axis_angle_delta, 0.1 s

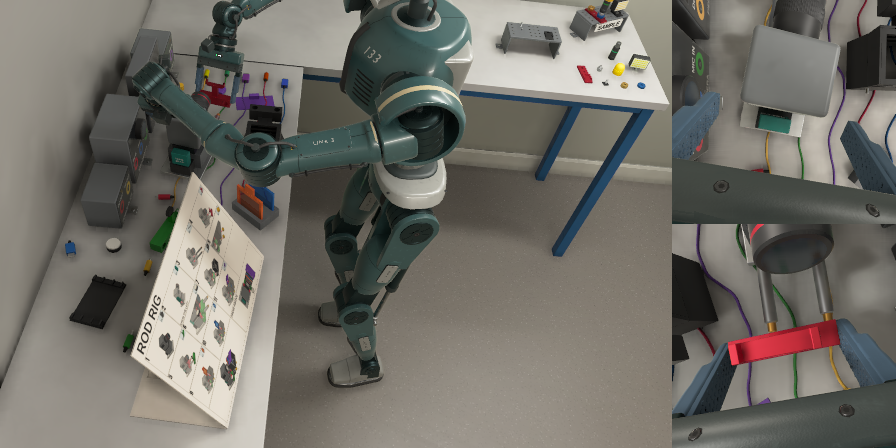R 447 -253 93, 18 47 -86, 95 -30 4, 85. L 532 -63 177, -16 -43 -89, -94 34 1, 106. Base. Camera 401 1108 1226, -15 -62 -77, -99 12 10

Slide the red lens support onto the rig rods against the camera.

right position: 1.2 -0.8 -3.3; rotation: -0.35 0.65 -0.68 3.7; gripper: 7.3
left position: 0.0 0.0 0.1; rotation: -0.31 -0.70 0.64 0.1
base: 0.0 0.0 0.0
